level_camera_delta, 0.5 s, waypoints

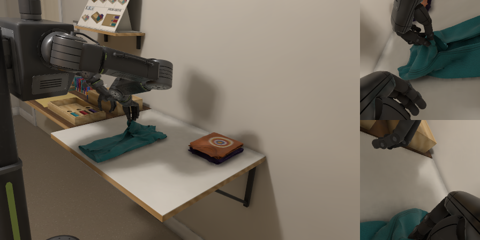R -202 513 1326, 17 99 -3, 19 0 98, 0, tips 13 32 105, 17 42 105, 4 41 106, -10 38 102, -23 40 92. L -337 500 1408, -9 100 0, -100 -9 4, 34, tips 13 -16 104, 18 -62 105, 3 -63 105, -10 -63 102, -23 -64 92. Base. Camera 1385, 2 35 94, 100 -7 0

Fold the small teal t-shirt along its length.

R510516489505525515500t501517494i500491496m500495497r500500500 L499500501500500500501t500500500m500499500l500500500 B501500500
